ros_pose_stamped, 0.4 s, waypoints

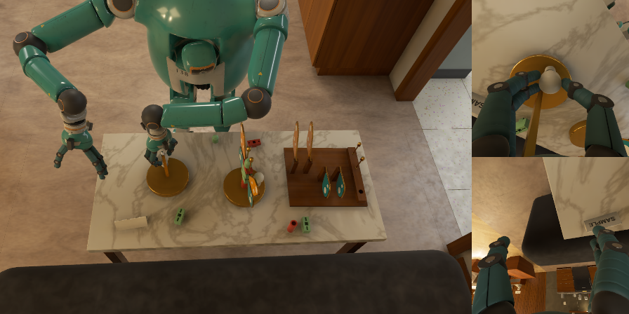R 509 -320 152, 41 -7 -91, 11 99 -3, 126, tips 0 -75 146, 12 74 147, -12 74 147. L 399 -88 76, 0 0 -100, -72 69 0, 31, tips 0 25 145, 12 -23 146, -12 -22 146. Base. Camera 1024 142 1193, -50 2 -86, -7 100 6
right_pose: {position: {x: 0.5092, y: -0.3196, z: 0.1518}, orientation: {x: 0.051, y: 0.975, z: -0.024, w: 0.213}}
right_gripper: {position: 0.1261}
right_thumb: {thumb_x: 0.0000, thumb_y: -0.0749, thumb_z: 0.1456}
right_index: {index_x: 0.0115, index_y: 0.0736, index_z: 0.1467}
right_middle: {middle_x: -0.0115, middle_y: 0.0736, middle_z: 0.1467}
left_pose: {position: {x: 0.3986, y: -0.0879, z: 0.0763}, orientation: {x: 0.394, y: -0.919, z: -0.001, w: 0.002}}
left_gripper: {position: 0.0307}
left_thumb: {thumb_x: 0.0000, thumb_y: 0.0252, thumb_z: 0.1451}
left_index: {index_x: 0.0115, index_y: -0.0229, index_z: 0.1460}
left_middle: {middle_x: -0.0115, middle_y: -0.0225, middle_z: 0.1462}
base: {forward: 0.0000, left: 0.0000, turn_left: 0.000}

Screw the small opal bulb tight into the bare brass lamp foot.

right_pose: {position: {x: 0.5091, y: -0.3196, z: 0.1518}, orientation: {x: 0.051, y: 0.975, z: -0.024, w: 0.214}}
left_pose: {position: {x: 0.3982, y: -0.0881, z: 0.0761}, orientation: {x: 0.441, y: -0.898, z: -0.001, w: -0.001}}
left_gripper: {position: 0.0117}
left_thumb: {thumb_x: 0.0000, thumb_y: 0.0151, thumb_z: 0.1423}
left_index: {index_x: 0.0115, index_y: -0.0166, index_z: 0.1440}
left_middle: {middle_x: -0.0115, middle_y: -0.0150, middle_z: 0.1443}
base: {forward: -0.0002, left: 0.0001, turn_left: 0.000}
